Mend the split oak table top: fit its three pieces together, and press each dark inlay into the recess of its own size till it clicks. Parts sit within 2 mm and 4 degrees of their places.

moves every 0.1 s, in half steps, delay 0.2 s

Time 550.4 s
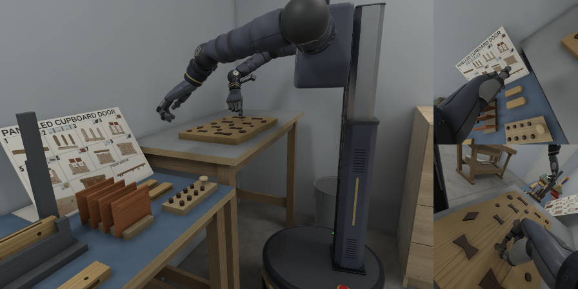C516 R528563596521597493476498403005t515533624i515561625m506545564r490542557l478541552e584483660 L471543466500600500595500470000t564404580i523419605m505416611r487422606l468431591e546483398

R484510505488508456500
R489510505490506466500
R493508504493504478500e483532485
R497506502498502489500e498522494
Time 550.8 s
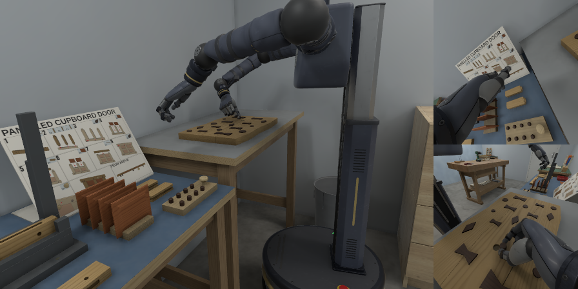C516 R525564596555581481469498405005t515533624i515561625m506545564r490542557l478541552e570489653 L470543466500600500595500470000t564404580i523419605m505416611r487422606l468431591e546483398

hold
hold
R500500500500500500500
hold
Rt502506499
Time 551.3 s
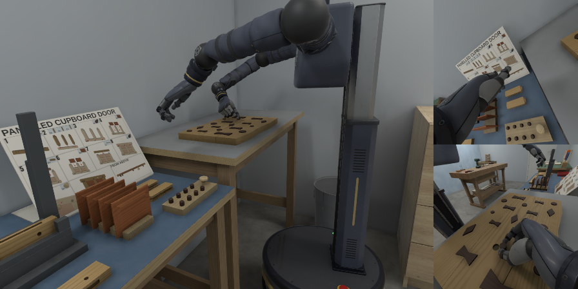C516 R525565597560577478468499405005t515533624i515561625m506545564r490542557l478541552e567494651 L471543466500600500595500470000t564404580i523419605m505416611r487422606l468431591e546483398

hold
R503504501
R503506501
R500506500
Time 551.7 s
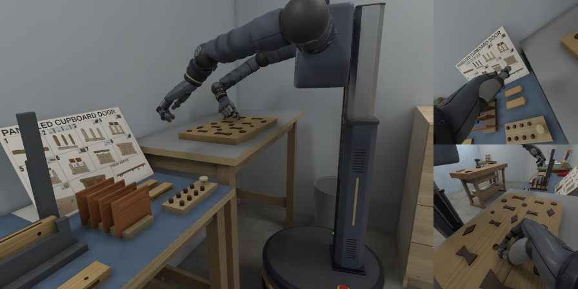C516 R525565597561577478468499405005t516532624i515561625m506545564r490542557l478541552e567494651 L471543466500600500595500470000t564404580i523419605m505416611r487422606l468431591e546483398

hold
R500502500t500507498
hold
hold
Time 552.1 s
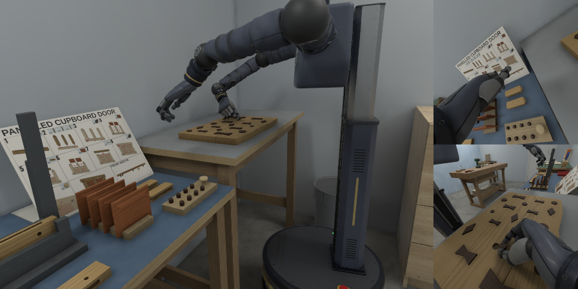C516 R525566597561577478468499405005t516532624i515561625m506545564r490542557l478541552e567494651 L470543466500600500595500470000t564404580i523419605m505416611r487422606l468431591e546483398

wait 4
R500498500
R500496500
R502494499
R506494498
